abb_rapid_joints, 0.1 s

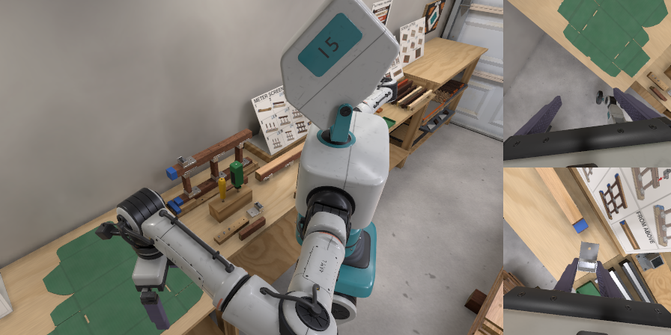R joints 89 117 -103 71 -85 76 113, 108 -757 137, 0 -1 -100, 34 -94 1, 42. L joints 4 110 14 105 114 -101 38, 346 455 383, 0 0 -100, 33 -94 0, 128. Torso joints 381. Base. Camera 63 718 1020, 25 -72 -64, -95 -32 -1
T_ROB_R: MoveAbsJ [88.7,117.4,-103.4,70.8,-85.1,76.0,113.1], vmax, fine, tool0;
T_ROB_R: g_MoveTo 42.4;
T_ROB_L: MoveAbsJ [3.8,109.8,13.8,104.7,113.8,-101.0,38.3], vmax, fine, tool0;
T_ROB_L: g_MoveTo 128.0;
Set_torso [381.4];
Set_base [0.0,0.0,0.0];

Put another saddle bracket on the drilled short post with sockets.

T_ROB_R: MoveAbsJ [86.5,119.1,-93.5,79.7,-87.2,83.7,106.9], vmax, fine, tool0;
T_ROB_R: g_MoveTo 32.4;
T_ROB_L: MoveAbsJ [3.9,109.8,13.4,104.8,113.8,-100.8,38.2], vmax, fine, tool0;
Set_torso [382.6];
